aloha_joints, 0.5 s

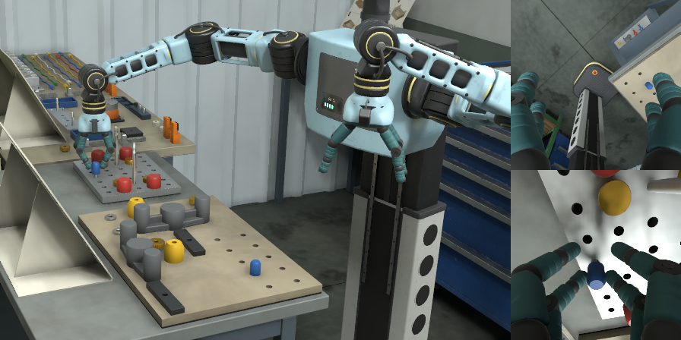R joints 69 86 -87 69 -82 73 12, 389 -616 60, 1 4 -100, -86 51 1, 30, tips 19 -23 131, 19 23 131, -19 18 134, -19 -17 134. L joints 116 66 -91 102 106 -110 164, 433 316 334, 0 0 -100, 57 -82 0, 112, tips 19 66 131, 19 -66 131, -19 -66 131, -19 66 131. Torso joints 754. Base. Camera 1522 1199 831, -64 -68 -35, -74 67 5
[2.028, 1.147, -1.580, 1.781, 1.851, -1.923, 2.857, 1.00, 0.019, 0.066, 0.131, 0.019, -0.066, 0.131, -0.019, -0.066, 0.131, -0.019, 0.066, 0.131, 1.206, 1.498, -1.510, 1.197, -1.437, 1.278, 0.211, 0.27, 0.019, -0.023, 0.131, 0.019, 0.023, 0.131, -0.019, 0.018, 0.134, -0.019, -0.017, 0.134, 0.754, 0.000, 0.000, 0.000]

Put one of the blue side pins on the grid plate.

[2.027, 1.147, -1.580, 1.781, 1.851, -1.923, 2.857, 1.00, 0.019, 0.066, 0.131, 0.019, -0.066, 0.131, -0.019, -0.066, 0.131, -0.019, 0.066, 0.131, 1.182, 1.483, -1.521, 1.177, -1.421, 1.244, 0.201, 0.27, 0.019, -0.023, 0.131, 0.019, 0.023, 0.131, -0.019, 0.011, 0.132, -0.019, -0.011, 0.132, 0.754, 0.000, 0.000, 0.000]
